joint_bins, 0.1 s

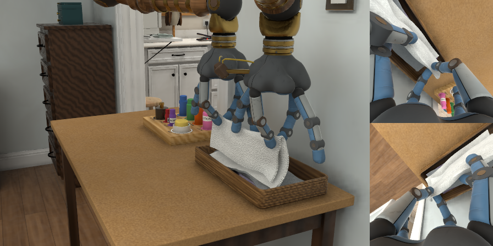R joints 56 68 -102 96 66 -80 34, 667 -307 140, 0 1 -100, 98 18 0, 3, tips 0 -4 178, 115 0 177, 0 18 178, -116 0 177. L joints 10 61 -88 79 60 -87 80, 660 -105 136, 0 0 -100, -98 -19 0, 3, tips 0 13 175, 116 0 177, 0 -10 173, -115 0 177. Torso joints 507. Base. Camera 162 -975 408, 40 88 -27, 91 -41 0

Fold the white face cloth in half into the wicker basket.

128 128 127 128 127 128 128 0 128 128 128 128 128 128 128 128 128 128 128 128 128 127 128 128 127 128 128 0 128 128 128 128 128 128 128 128 128 128 128 128 128 128 128 128
